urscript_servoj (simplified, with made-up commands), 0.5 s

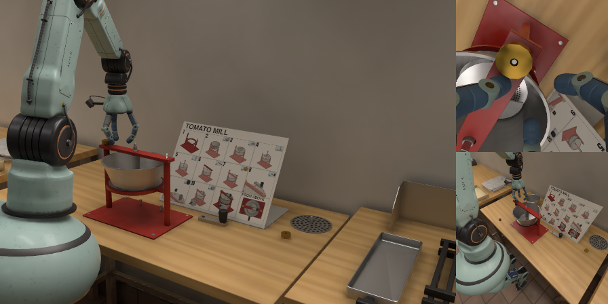R joints -21 7 116 -4 49 23, 363 144 243, 0 1 -100, 100 0 0, 47, tips 0 -30 146, 28 16 147, -28 16 146. Torso joints 259. Base. Camera -696 -895 616, 83 49 -27, 51 -86 3
servoj([-0.3714, 0.1244, 2.0290, -0.0636, 0.8503, 0.4094])
rq_move(171)
set_thumb([0.000, -0.030, 0.146])
set_index([0.028, 0.016, 0.147])
set_middle([-0.028, 0.016, 0.146])
set_torso([0.259])
set_base([0.000, 0.000, 0.0000])

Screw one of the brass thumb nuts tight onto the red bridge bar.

servoj([-0.4661, 0.0838, 2.0945, -0.0876, 0.8314, 0.4930])
rq_move(169)
set_thumb([0.000, -0.032, 0.147])
set_index([0.028, 0.016, 0.146])
set_base([0.000, 0.000, 0.0001])
